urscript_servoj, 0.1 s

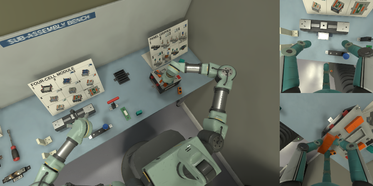R joints 111 52 -122 104 -110 82 -81, 500 -322 180, 8 -2 -100, 27 -96 4, 31, tips 0 -19 148, 21 15 148, -21 15 148. L joints 109 61 -109 123 -134 92 -18, 493 314 236, 39 9 -92, 54 -83 15, 92, tips 0 54 147, 46 -27 147, -46 -27 147. Torso joints 453. Base. Camera 180 207 1218, 29 -29 -91, -52 -85 10
servoj([1.9287, 0.9156, -2.1319, 1.8179, -1.9155, 1.4376, -1.4141]) # right
rq_move(200) # right
set_thumb([0.000, -0.019, 0.148]) # right
set_index([0.021, 0.015, 0.148]) # right
set_middle([-0.021, 0.015, 0.148]) # right
servoj([1.8985, 1.0584, -1.9015, 2.1539, -2.3435, 1.6014, -0.3082]) # left
rq_move(90) # left
set_thumb([0.000, 0.054, 0.147]) # left
set_index([0.046, -0.027, 0.147]) # left
set_middle([-0.046, -0.027, 0.147]) # left
set_torso([0.453])
set_base([0.000, 0.000, 0.0000])

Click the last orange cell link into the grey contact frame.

servoj([1.8677, 0.8922, -2.1254, 1.5753, -1.8142, 1.4845, -1.4295]) # right
rq_move(227) # right
set_thumb([0.000, 0.008, 0.133]) # right
set_index([0.011, -0.006, 0.141]) # right
set_middle([-0.012, -0.004, 0.141]) # right
rq_move(89) # left
set_thumb([0.000, 0.055, 0.147]) # left
set_index([0.047, -0.028, 0.147]) # left
set_middle([-0.047, -0.028, 0.147]) # left
set_base([0.000, 0.000, -0.0006])
